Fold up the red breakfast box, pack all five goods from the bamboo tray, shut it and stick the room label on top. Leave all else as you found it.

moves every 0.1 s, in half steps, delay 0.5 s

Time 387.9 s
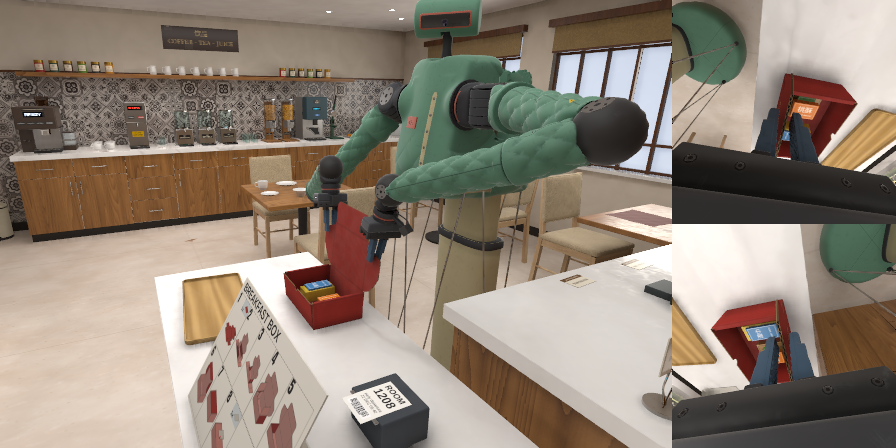C517 R497613594500597477590510541016e483606723 L528613526482597515410490458015e622514437

hold
R500498502500492500500 L497496504498508500500
R496496499502476500500 L493496503498524498500
R493496496504464501500 L489496502496534497500
R491496494504460503504 L487496501496538499505
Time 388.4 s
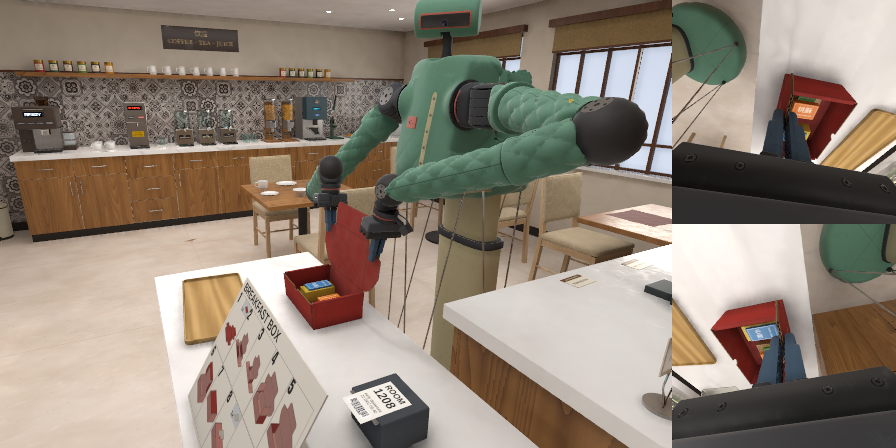C517 R497613594500597477590510541005e483606723 L528613526482597515410490458004e622514437

R491496492504462503500 L487496501496540499500e463486500
R493496492504462503500 L487496503496540499500e454484503
R493496492504460503500 L487496503496540499500
R495496493504460503500 L489496506496540499500
R496498491504460503500 L489496506496540499500
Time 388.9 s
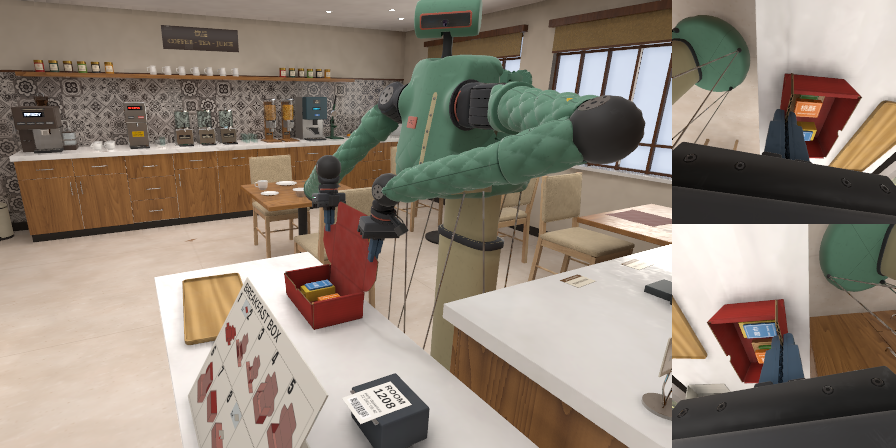C517 R496613593503598479584509554002e480603722 L527613526486598516405491472002e619513436

R496498491504460503500 L487496505494540499500
R496498491504460501500 L486496507496540499500e448486505
R496498489504460501500 L486498507496540497500
R496498489502460498500 L486498509496540497500
R496498489502460498500e455458472 L486498509498540498500
